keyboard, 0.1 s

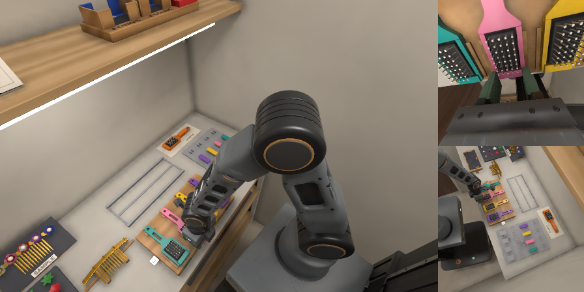R -54 710 264, -1 100 0, 57 0 82, 42. Base. Camera 759, 0 73 68, 100 -1 0

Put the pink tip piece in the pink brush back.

> z15
